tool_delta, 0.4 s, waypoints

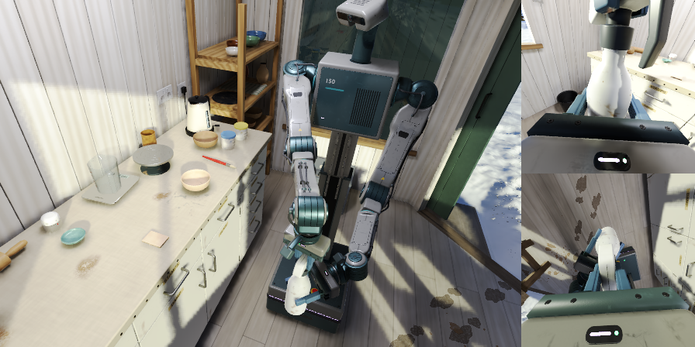R 154 676 560, 8 99 11, -82 0 57, 23. L 140 799 553, -93 19 -32, -33 0 94, 64. Camera 919, 3 57 82, 100 -5 0

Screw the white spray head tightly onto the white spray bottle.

R500499500506500542477 L501500499502501501491
